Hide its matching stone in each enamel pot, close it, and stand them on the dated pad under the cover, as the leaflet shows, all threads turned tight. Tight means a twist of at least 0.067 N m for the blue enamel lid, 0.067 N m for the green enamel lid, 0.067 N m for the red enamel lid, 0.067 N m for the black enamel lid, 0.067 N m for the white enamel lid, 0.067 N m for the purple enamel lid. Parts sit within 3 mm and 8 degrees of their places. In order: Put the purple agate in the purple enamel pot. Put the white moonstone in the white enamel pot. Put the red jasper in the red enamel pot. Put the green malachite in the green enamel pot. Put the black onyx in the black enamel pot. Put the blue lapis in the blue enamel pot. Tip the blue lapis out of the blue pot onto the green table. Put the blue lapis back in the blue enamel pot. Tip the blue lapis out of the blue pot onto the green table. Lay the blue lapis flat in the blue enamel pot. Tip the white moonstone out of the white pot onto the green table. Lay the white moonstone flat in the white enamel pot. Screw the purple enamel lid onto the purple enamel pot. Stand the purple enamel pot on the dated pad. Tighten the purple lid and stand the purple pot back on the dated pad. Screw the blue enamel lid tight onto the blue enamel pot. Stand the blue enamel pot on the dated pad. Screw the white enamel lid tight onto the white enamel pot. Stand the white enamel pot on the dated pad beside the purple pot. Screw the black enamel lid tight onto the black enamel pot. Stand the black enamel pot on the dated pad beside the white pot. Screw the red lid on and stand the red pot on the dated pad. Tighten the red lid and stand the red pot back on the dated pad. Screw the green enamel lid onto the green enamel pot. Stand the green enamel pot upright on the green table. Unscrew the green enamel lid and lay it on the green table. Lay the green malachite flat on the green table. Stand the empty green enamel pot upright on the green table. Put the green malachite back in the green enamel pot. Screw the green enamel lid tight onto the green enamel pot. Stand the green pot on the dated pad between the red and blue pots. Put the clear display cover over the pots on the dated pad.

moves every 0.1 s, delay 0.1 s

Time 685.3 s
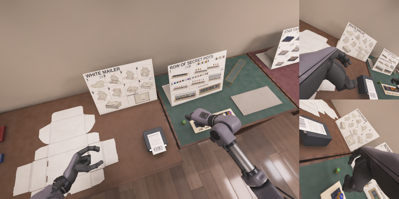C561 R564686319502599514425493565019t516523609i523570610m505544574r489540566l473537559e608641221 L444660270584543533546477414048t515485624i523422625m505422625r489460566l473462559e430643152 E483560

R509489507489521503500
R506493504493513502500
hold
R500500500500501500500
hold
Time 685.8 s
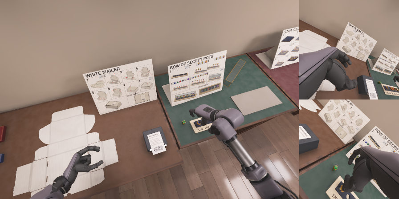C561 R567682321500600500444500583019t516523609i523570610m505544574r489540566l473537559e608641225 L444660270584543533546477414048t515485624i523422625m505422625r489460566l473462559e430643152 E483560

hold
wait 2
Rt500500501i500501502
Rt500495508i500508510m500501512
Rt499482514i502522515m500513533
Rt500473513i502528511m500544546
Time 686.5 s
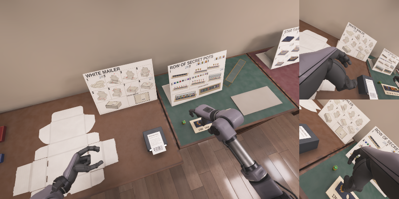C561 R567682321500600500444500583025t515520614i523576618m505543583r489540566l473537559e608641225 L444660270584543533546477414048t515485624i523422625m505422625r489460566l473462559e430643152 E483560

Rt500472506i502522504m500557536
Rm500546515
Ri500504500m500523502
Ri500503499m500508499
hold
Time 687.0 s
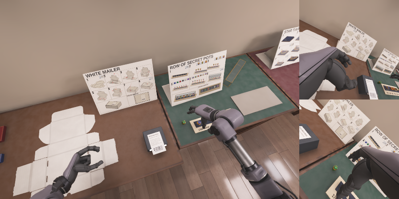C561 R567682321500600500444500583096t515489623i526604625m505604626r489540566l473537559e608641225 L444660270584543533546477414048t515485624i523422625m505422625r489460566l473462559e430643152 E483560

hold
hold
R498504501500505500500t500506501i500499500m500498500
R495508502500510500500t500509501i500495500m500495500
R494510502500513500500t500511501i499493500m500492500
R495510502500514500500t500511500i499492499m500490500
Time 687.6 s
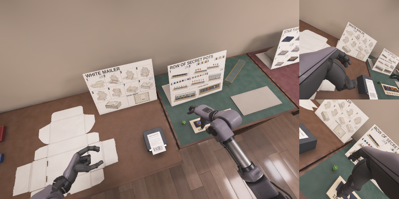C561 R566684322500600500449500586093t515494624i525600626m505604625r489540566l473537559e604644224 L444660270584543533546477414048t515485624i523422625m505422625r489460566l473462559e430643152 E483560

R495510503500515500500t500511500i499491499m500489500
R494510503500516500500t500511500i499491500m500489500
R494510503500518500500t500511500i499490500m500489500
R495509502500519499500t500511500i499490500m500490500
R496510502500519499500t500511500i499489500m500490500
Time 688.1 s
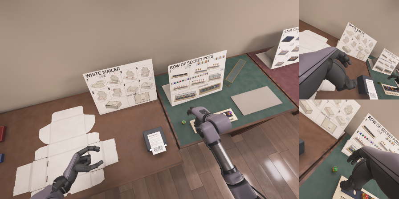C561 R564689323499600500475500597060t515511624i524585625m505587625r489540566l473537559e588650221 L444660270584543533546477414048t515485624i523422625m505422625r489460566l473462559e430643152 E483560

R495510503500519499500t500509500i499489500m500489500
R495510503500519500500t500508500i499490500m500489500
R494509503501519500500t500502500i500495500m500495500
R494509503501519499500t500503500i500497500m500495500
R494510503500518499500t500503499i500498499m500498499
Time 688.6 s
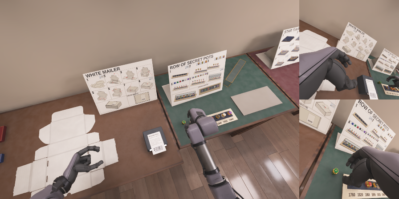C561 R561694324499600500510500600031t515524624i522570625m505571625r489540566l473537559e572654220 L444660270584543533546477414048t515485624i523422625m505422625r489460566l473462559e430643152 E483560

R495510503500518500500t501511497i500494498m500494498r500500498l500500498
R495509503500517500500t500501500i500500501m500499500r500500501l500500501
R495510502500516499500t500505499i500498500m500497500r500500499l500500499
R494510503500515499500t499495501i500502501m500501501r500500501l500500501
R494509503500514500500
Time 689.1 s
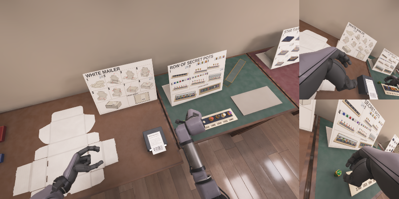C561 R559699326500600500540500592022t516530623i522567625m505567625r489540566l473537559e560655222 L444660270584543533546477414048t515485624i523422625m505422625r489460566l473462559e430643152 E483560

R494508504500512500500
R496505502500507500500t500498501
hold
hold
hold
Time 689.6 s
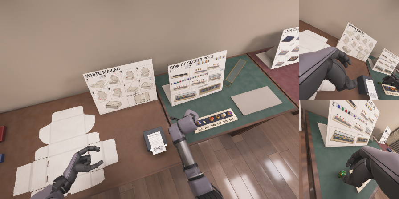C561 R556702327500600500554500584027t515526624i522568625m505567625r489540566l473537559e555654225 L444660270584543533546477414048t515485624i523422625m505422625r489460566l473462559e430643152 E483560

hold
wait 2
R500505501
R500510501
R500513501
R500512500
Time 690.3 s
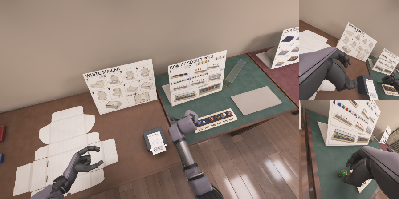C561 R556705327500600500554500584027t515526625i522568625m505567625r489540566l473537559e555654225 L444660270584543533546477414048t515485624i523422625m505422625r489460566l473462559e430643152 E483560

R500510500
R500508500
R500506500
hold
R500502500
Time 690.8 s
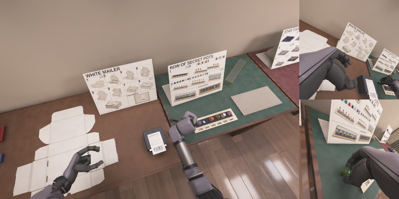C561 R556709327500600500554500584027t515526625i522568625m505567625r489540566l473537559e555654226 L444660270584543533546477414048t515485624i523422625m505422625r489460566l473462559e430643152 E483560

hold
R500500500
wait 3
Rt500504500i500496500m500497500
Rt500506500i500495500m500496500
Rt500506500i499494500m500495500
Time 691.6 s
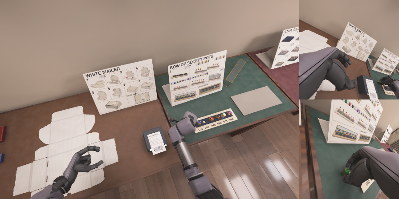C561 R556709327500600500554500584025t515527625i522567625m505567625r489540566l473537559e555654226 L444660270584543533546477414048t515485624i523422625m505422625r489460566l473462559e430643152 E483560

Rt500505500i499495500m500495500
Rt500502500i500498500m500498500
Rt501511496i500495498m500497498r500500499l500500499
Rt502518494i499492497m500495497r500500497l500500497
Rt502515495
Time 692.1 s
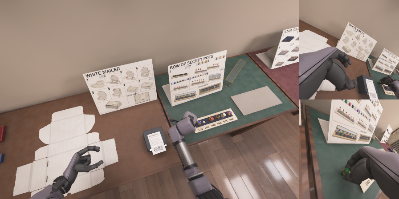C561 R556709327500600500554500584014t515533624i522562626m505561625r489540566l473537559e555654226 L444660270584543533546477414048t515485624i523422625m505422625r489460566l473462559e430643152 E483560

Ri499490497m500494498r500500497l500500498
Rt502515495i499489497m500493498r500500497l500500498
Rl500500498
Rr500500497l500500498
Rt502514495i499490496m500494497l500501498
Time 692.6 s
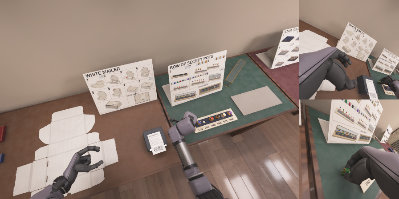C561 R556709327500600500554500584011t515534624i522561626m505560625r489540561l473537555e555654226 L444660270584543533546477414048t515485624i523422625m505422625r489460566l473462559e430643152 E483560

R500501500t501512496i499491497m500495498r500501497l500501498
R500502500i499492497m500496498l500501498
R500502500500496500500r500501498
R500502500500488500500t502514496r500501499l500501499
R500502499500478500500t502516495i499491497m500494498r500501499
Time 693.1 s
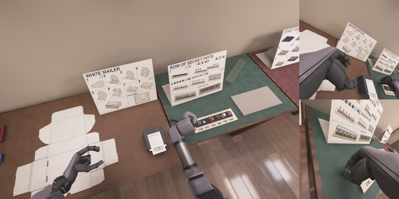C561 R556710328500600500553500585012t515533624i522561625m505560624r488541557l473539552e556654226 L444660270584543533546477414048t515485624i523422625m505422625r489460566l473462559e430643152 E483560

R500502499500469500500t503519493i499489496m500493497r500501499l500501499
R501502498499463500500t503520493m500492497r500501499l500501499
R501502499499459500500
R500502499500458501500
R500502498500460501500
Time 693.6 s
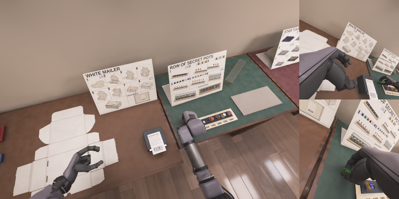C561 R556710328501600500501500600011t515534624i522561625m505560624r488543556l472540551e567654223 L444660270584543533546477414048t515485624i523422625m505422625r489460566l473462559e430643152 E483560

R500502498500465501500
R500502499500471501500
R500502499499481501500
R500501499499490501500
hold
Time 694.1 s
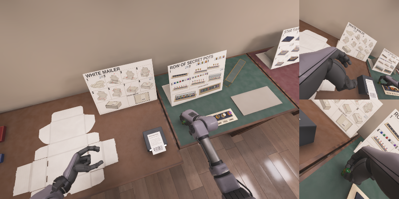C561 R556710327500600500449500586011t515534624i522561625m505560624r488543556l472540551e580652228 L444660270584543533546477414048t515485624i523422625m505422625r489460566l473462559e430643152 E483560

Rt502518494m500493497
R500502499500500500500
hold
hold
R499504499
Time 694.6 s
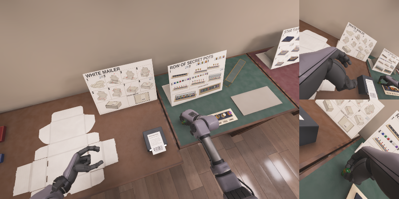C561 R556710327500600500447499585011t515534624i522561625m505560624r488543556l472540551e581652228 L444660270584543533546477414048t515485624i523422625m505422625r489460566l473462559e430643152 E483560

R499506499500499500500
R500506498499492500500
R500505498499483500500
R500505498499473500500
R500505498499465500500t501520493
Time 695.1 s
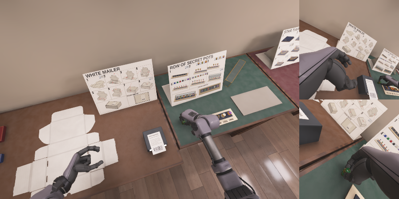C561 R556710328500600500438499578011t515534624i522560625m505559624r488543556l472540551e583651230 L444660270584543533546477414048t515485624i523422625m505422625r489460566l473462559e430643152 E483560

R500505498499461500500
R500505498499458500500
R500505497499459500500
R500505497499462500500
R500505497499468500500
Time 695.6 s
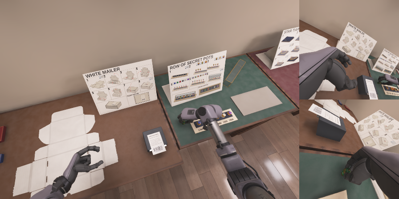C560 R556710328500600501403500524011t515534624i522560625m505560624r488543556l472540551e586647246 L444660270584543534546477414048t515485624i523422625m505422625r489460566l473462559e430643151 E483560

R500505497499476500500
R500505497499486500500
R501504497499494500500
hold
hold
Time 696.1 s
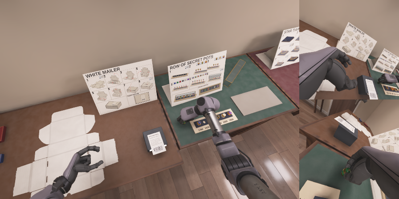C560 R556710328499600501401499488011t514534624i522560625m505560624r488543556l472540551e582644255 L444660270584543534546477414048t515485624i523422625m505422625r489460566l473462559e430643151 E483560

hold
R500500497
R500495497
R500491499
R501488501t503512496i499492498m500495498
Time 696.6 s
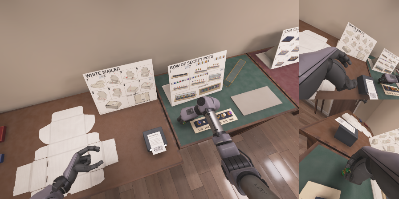C561 R556709327500600500401500488011t514534624i522561625m505560625r488543556l472540551e583644255 L444660270584543533546477414048t515485624i523422625m505422625r489460566l473462559e430643152 E483560

R501488501500504500500
R500490500499507500500
R500492500499509500500t502511496i499492497
R500493500500509500500
R501493500500510500500t502511497m500496498
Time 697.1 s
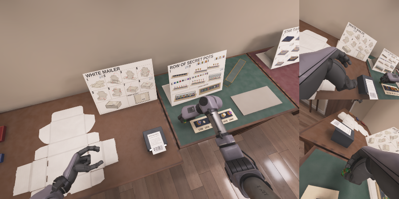C561 R557704327500600499400500496012t515534624i522561626m505560625r488543556l472540551e586644253 L444660270584543533546477414048t515485624i523422625m505422625r489460566l473462559e430643152 E483560

R501493500500510500500t502513496m500496498
R501494500500510500500t503515496i499491498m500495498
R501494500500509500500i499491497
R501495499500509500500
R500494500500509500500t502513496i499491497
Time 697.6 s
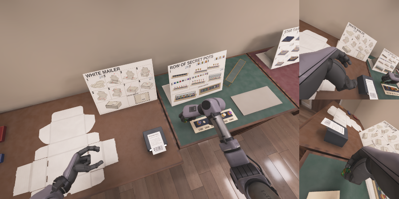C561 R557700327500600499401500515011t515534624i522561626m505560625r488543556l472540551e590645247 L444660270584543533546477414048t515485624i523422625m505422625r489460566l473462559e430643152 E483560

R501494500500510500500t501512496i499492497m500496498
R501494500500510501500t501511496
R501495500500509500500t501510497i499493498m500497499
R501495500500509500500
R501495500500510500500t502512496i499492497m500496498
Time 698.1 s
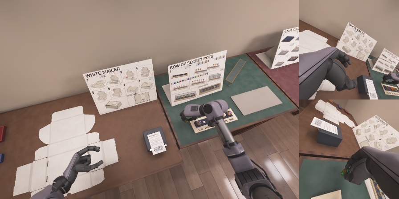C561 R558698327500600499405500530012t515533624i522561625m505560624r488543556l472540551e593645243 L444660270584543533546477414048t515485624i523422625m505422625r489460566l473462559e430643152 E483560

R502495499500510500500
R501495499500509500500
R501495500500509500500
R502495500500510500500t502514496i499491498m500495498
R502494500500510500500t502515495i499491497
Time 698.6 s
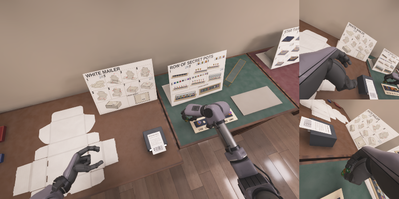C561 R558695327500600499411500546012t515534624i522561625m505560624r488543556l472540551e595646239 L444660270584543533546477414048t515485624i523422625m505422625r489460566l473462559e430643152 E483560

R502494500500510500500
R501494500500509500500t502514496
R502494500500509500500t502513496
R502493499500509500500
R503493499500510499500
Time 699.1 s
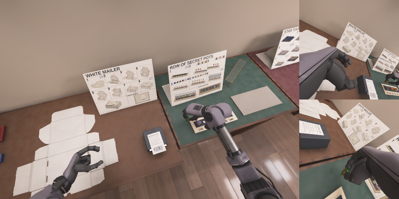C561 R559692327499600499420500560012t515534624i522561625m505560624r488543556l472540551e596646236 L444660270584543533546477414048t515485624i523422625m505422625r489460566l473462559e430643152 E483560

R503493500500509500500
R502496500500506500500i499492497
hold
hold
hold
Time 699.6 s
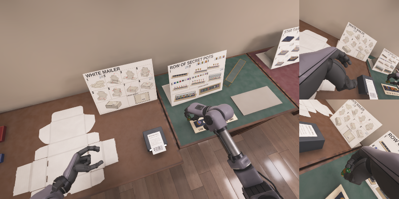C561 R560689327500600499428500570012t515534624i522561625m505560624r488543556l472540551e597646233 L444660270584543533546477414048t515485624i523422625m505422625r489460566l473462559e430643152 E483560

B500497500
B501488500
B503476500
B505464500
B506453500
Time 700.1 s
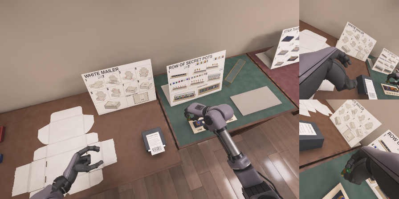C560 R561690328499600499428500569012t515534624i522561625m505560624r488543556l472540551e600647236 L445661271584543534547477415048t515485624i523422625m505422625r489460566l473462559e434643152 E483560

B507445500
B508437500
B509434500
B509431501
B509433501
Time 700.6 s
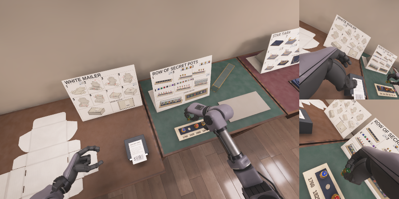C560 R558693330500600499428500569012t515534624i522561625m505560624r488543556l472540551e595650237 L442664273584543534546477414048t515485624i523422625m505422625r489460566l473462559e429646155 E483560

B508437500
B507445500
B506453500
B505463500
B503474500
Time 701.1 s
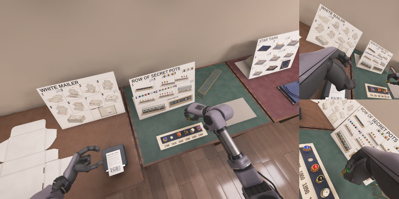C560 R562689328500600499428500569012t515534624i522561625m505560624r488543556l472540551e599646235 L446660271584543534546477414048t515485624i523422625m505422625r489460566l473462559e432643153 E483560

B501487500
hold
hold
hold
hold
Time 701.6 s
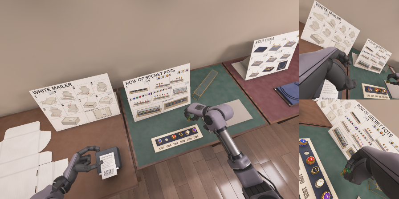C560 R556689330499600499427500569012t515534624i522561625m505560624r488543556l472540551e595645237 L441659272583543535547477415048t515485624i523422625m505422625r489460566l473462559e429642154 E483560

hold
hold
R488501507498497505500 L494507511497498496500t500499500
R476503515497494510500 L487515523493495492500t500497500i500501500m500501500
R466500521497492513500t502515495i499491497 L483519534491494488500t500492499i500503500m500503499r500500499l500500499
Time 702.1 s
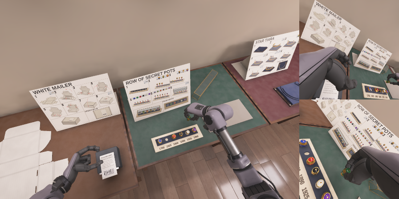C560 R555689331497600498426500568012t515534624i522561625m505560624r488543556l472540551e594645239 L440660273584542535547474416048t515485624i523422625m505422625r489460566l473462559e429643155 E483560

R462497521497491515500t503517494i499490497m500493497 L482520537490493486500t500499500i500500501m500501500r500500501l500500501
R459493520497490516500t503519493i499489496 L482519541489493484500t500494500i500503500m500503500r500500499l500500499
R458488520498490517500t503520493i499488496m500492496 L483516545488494483500t500503501i500499500m500500501r500500501l500500501
R454482521500490518500t502519493 L485514552487494480500
R455477520501490519500 L488509555486495478500i500499500
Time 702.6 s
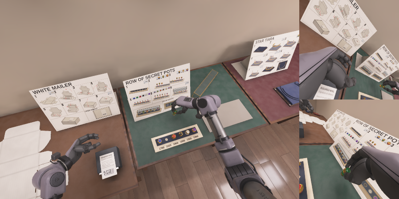C560 R535687341472596490419482555011t515534624i522561625m505560624r488543556l472540551e581645255 L432669293589525538545447428040t515479624i523425625m505425625r489460565l473462559e428649179 E483560

R454473519501490519500 L494503558485497476500m500499500
R455469519502490519500 L498495560485499476500
R456466517503491519500 L505486558485501477500
R457463515504491520500 L512479556484502476500
R459460513504491519500 L519472550485504478500
